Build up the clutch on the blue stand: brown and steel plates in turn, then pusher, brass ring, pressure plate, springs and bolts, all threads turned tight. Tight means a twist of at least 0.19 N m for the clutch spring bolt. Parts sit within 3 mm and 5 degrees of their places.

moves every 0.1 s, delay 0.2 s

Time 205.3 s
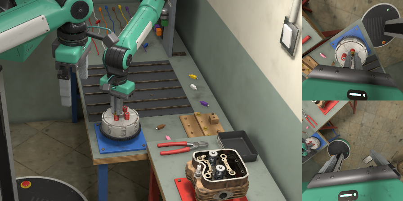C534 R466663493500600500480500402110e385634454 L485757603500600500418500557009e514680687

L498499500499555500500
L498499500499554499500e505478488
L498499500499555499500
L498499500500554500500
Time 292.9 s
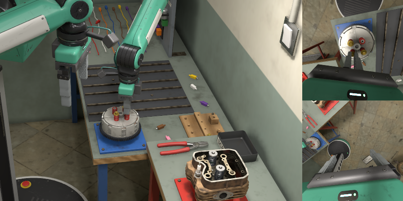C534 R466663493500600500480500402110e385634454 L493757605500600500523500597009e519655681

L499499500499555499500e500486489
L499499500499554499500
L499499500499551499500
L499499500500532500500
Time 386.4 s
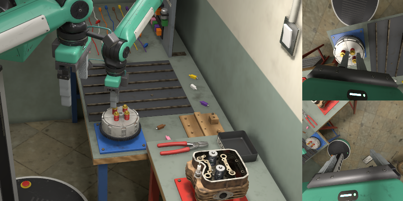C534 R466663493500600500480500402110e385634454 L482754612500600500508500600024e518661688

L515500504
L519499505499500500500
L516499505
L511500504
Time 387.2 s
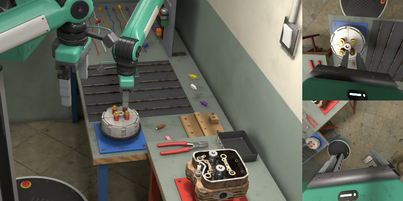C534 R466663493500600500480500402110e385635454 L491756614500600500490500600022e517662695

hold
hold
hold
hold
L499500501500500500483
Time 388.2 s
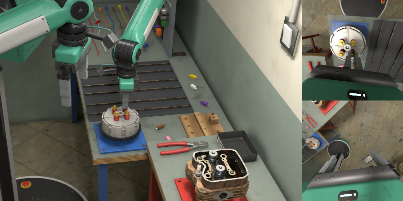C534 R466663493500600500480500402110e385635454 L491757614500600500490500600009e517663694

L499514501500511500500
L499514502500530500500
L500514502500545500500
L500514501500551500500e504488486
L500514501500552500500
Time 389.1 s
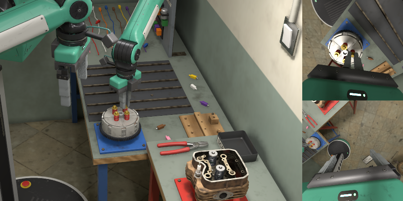C534 R465663493500600500480500402110e385634454 L491757614500600501574499567010e518654687

L499514501500521500500
hold
hold
L499507501499501501514
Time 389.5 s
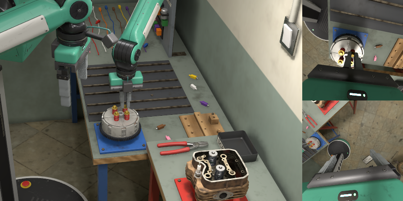C534 R465663493500600500480500402110e385635454 L491757614501600501598499520009e519649684

L499500501e500497500
L499494501
L499489501500497500500
L498490501500478500500
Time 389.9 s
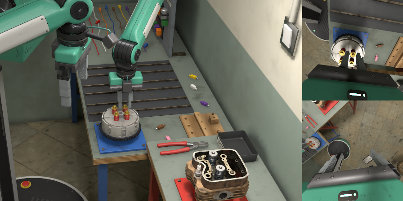C534 R466663493500600500480500402110e385635454 L491757614500600500598500519023e519648684

L498496501500457500500
L499500502500447500500
L500500501500445500500
L500500501500445500500e498517509
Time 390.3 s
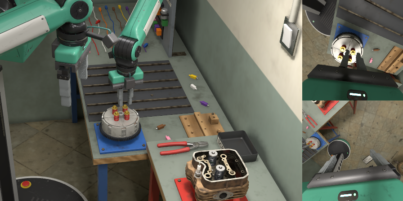C534 R465663493500600500480500402110e385635454 L491754614500600500587500549023e519649686

L499500501500445500500
L499499501500445500500
L499499501500445500500e497517509
L499500501500444500500
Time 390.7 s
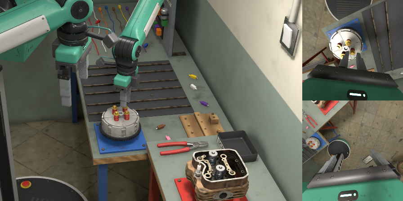C534 R466663493500600500480500402110e385635454 L491754614500600500524500597023e518656691

L500500501500444500500
L499500501499445500500e496516509
L499500501499445500500
L499500501500445501500
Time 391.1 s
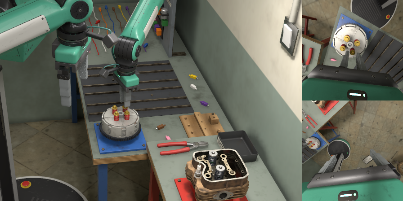C534 R466663493500600500480500402110e385635454 L491754614500600500445500583023e516664695

L499500501500445501500
L499500502500445500500e494518507
L499500502500445500500
L500499501500444500500
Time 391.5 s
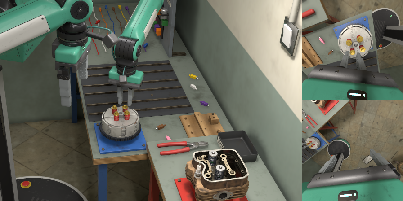C534 R466663493500600500480500402110e385635454 L491754613499600500401499517023e514672699

L500499501500444500500e493518504
L499500501500445500500
L499500501500445500500
L499500501500445501500e492517504
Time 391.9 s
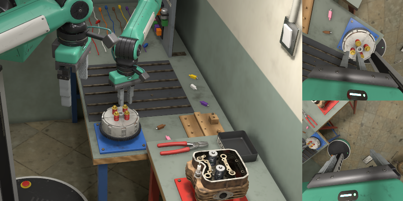C534 R466663493500600500480500402110e385635454 L491754614500600500421500439023e511679702

L499500501500445501500
L500500501500445500500
L499500500501449500500
L496499496500467500500
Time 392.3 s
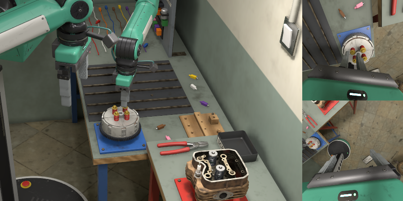C534 R466663493500600500480500402110e385635454 L491754614499600500490500400023e507687704

L492499491
L487499483e504504478
L483499477e505505471
L485499480
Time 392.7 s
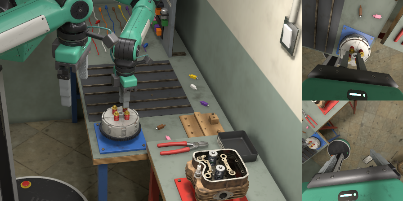C534 R466663493500600500480500402110e385635454 L490754612500600499539499408023e505694703

L490500487500500500500
L495504494
L498507499500500500494
L499507501
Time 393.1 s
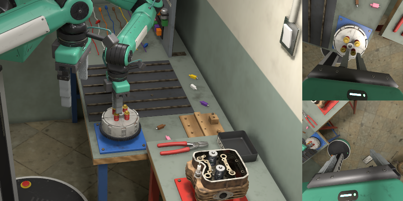C534 R466663493500600500480500402110e385635454 L484754603500600500539500408023e506696693

L499504501
L499502501
hold
hold
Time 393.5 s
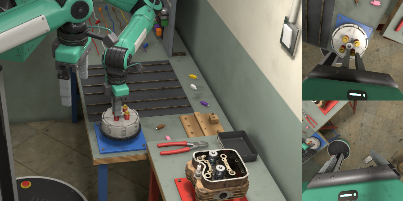C534 R466663493500600500480500402110e385634454 L484757602500600500539500408017e505697692

hold
hold
L499499501500500500483
hold
hold
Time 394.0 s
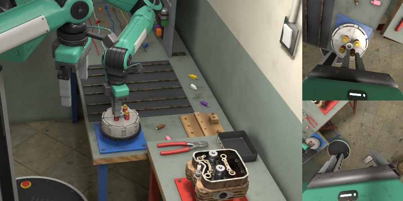C534 R466663493500600500480500402110e385635454 L484757602500600500539500408017e505698692

hold
L499500501
L499506501
L499512501499503500500
L499514501499523500500
L499514501500544500500e509486496
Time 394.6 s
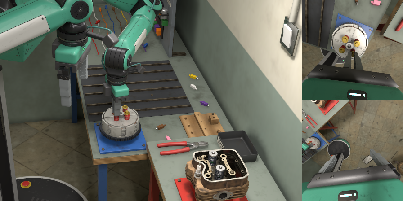C534 R466663493500600500480500402110e385634454 L484757602500600500538500408009e505697692

L500514501500554500500e511482494
L500514501500557500500e510482494
L501514500500558500500e509483493
L501514500499558500500e508483492
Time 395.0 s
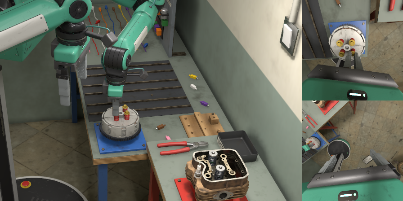C534 R465663493501600500480500402110e385634454 L484758603500600500488500401010e509691691

L500514499499557500500
L500514499499553500500
L499514499499534500500
L498514500499515501500
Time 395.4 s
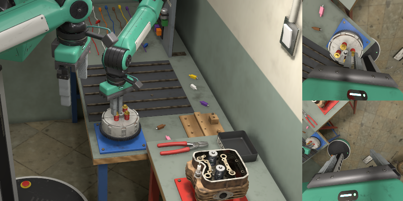C534 R465663494500600500480500402110e385634454 L484758603500600501418501442009e514681687

hold
hold
L498507500500501500513
L498500500
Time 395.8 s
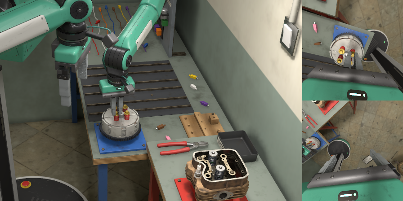C534 R465663493500600500480500402110e385635454 L484758603500600500405500469010e515678687

L498494500
L500488501
L503490503
L507496504
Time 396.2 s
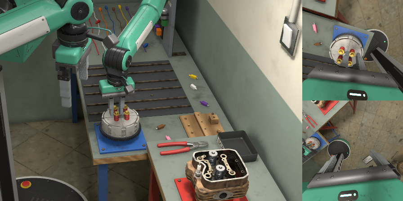C534 R466663493500600500480500402110e385635454 L484757602500600501405500469023e515678686

L515499504
L520499504e501492508
L518499504e501492507
L512500504
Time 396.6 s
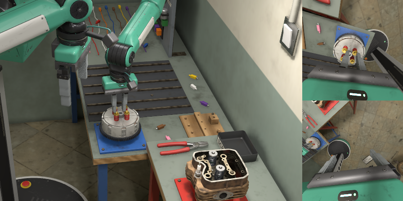C534 R466663493500600500480500402110e385635454 L488754603500600500405500470023e515676689

L505505503
L501508502500500500495
L499507501
L499504500
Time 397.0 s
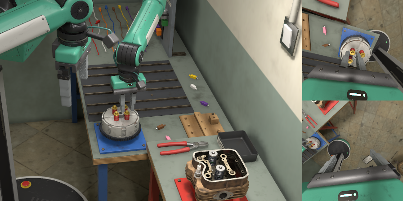C534 R466663493500600500480500402110e385635454 L494755605500600500405500470023e515674691

L499502501
hold
hold
hold
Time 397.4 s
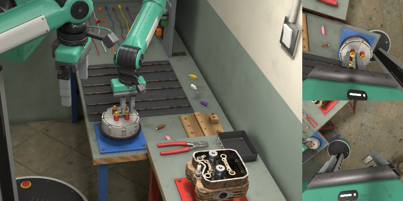C534 R466663493500600500480500402110e385635454 L494757604500600500405500470018e515675690

hold
hold
L499499501500500500483
hold
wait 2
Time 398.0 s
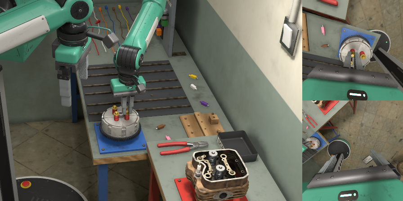C534 R466663493500600500480500402110e385635454 L493757605500600500405500470009e515675690

L500503501
L500510501
L500514501499512500500
L500514501499535500500
L499514501500551500500e504490490
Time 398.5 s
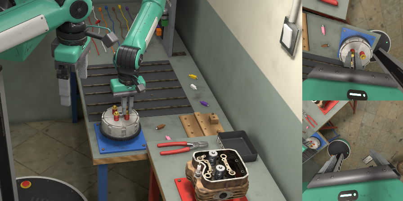C534 R465663493501600500480500402110e385634454 L493758605500600500404500471009e515675690

L499514501500556500500e505486489
L499514502500557500500
L500514503500557500500
L501514503499557500500
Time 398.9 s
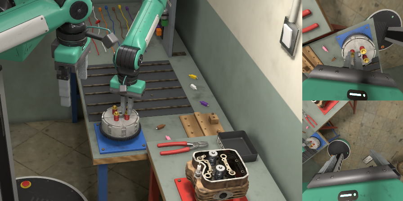C534 R465663493500600500480500402110e385634454 L493757604500600500409500541010e517669687

L501514503499558500500
L502514502500546500500e502492489
L502514502500523500500
hold
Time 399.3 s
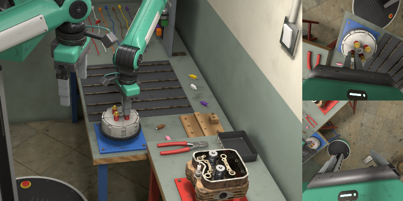C534 R465663493501600500480500402110e385634454 L493757604500600500467500594010e518662684

hold
hold
L502507502500501500513
L502500502
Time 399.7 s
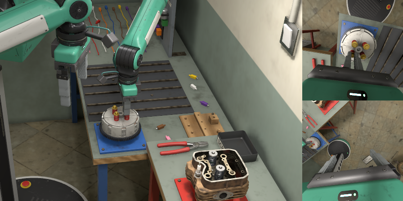C534 R465663493500600500480500402110e385634454 L493757604500600500477500597010e519660682

L501494502
L499489503
L493490505
L487496508
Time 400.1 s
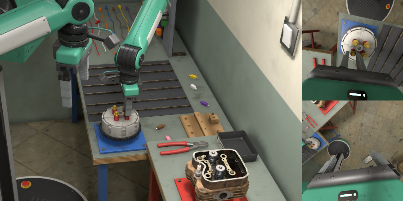C534 R466663493500600500480500402110e385634454 L494756604499600500478500598023e519659683

L480500513
L475500517
L478500515
L485500510
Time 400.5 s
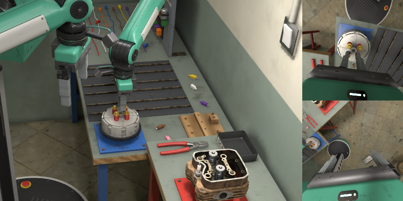C534 R466663493500600500480500402110e385635454 L487754608500600500478500598023e519658685

L492504506
L497508503500500500494
L499508501
L500504501
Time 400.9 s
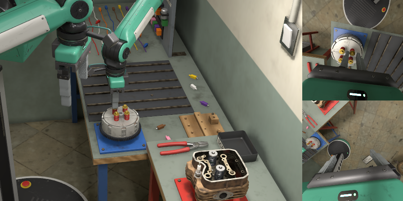C534 R466663493500600500480500402110e385635454 L482756612500600500478500598019e518659687

L500502501
hold
hold
hold
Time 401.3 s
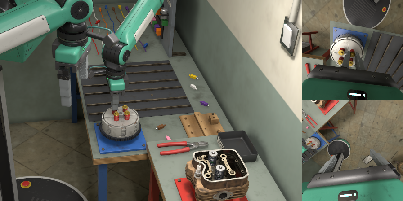C534 R466663493500600500480500402110e385635454 L482757612500600500478500598017e518661686

hold
hold
L499500501
hold
hold
L499500501500500500483
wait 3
L499504502e500501498
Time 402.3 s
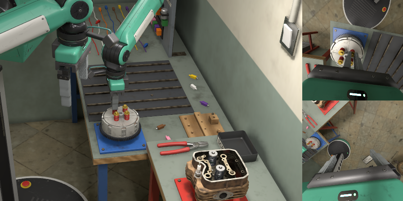C534 R466663493500600500480500402110e385635454 L482757611500600500478500598010e518661686

L499511501e500505497
L499515501500512500500e500504492
L499515501500534500500e502496489
L499515502500550500500e502489482
L500515501500555500500e502487481
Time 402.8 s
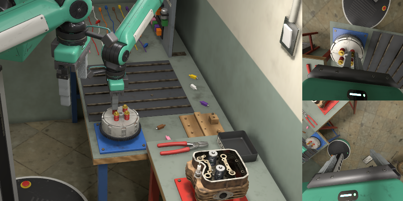C534 R465663493501600500480500402110e385634454 L482757611500600500485500599009e518660685

L500515501500557500500e501498490
L500515501500559500500e500503491
L500515500499558500500e500508496
L499515500499558500500e500505493
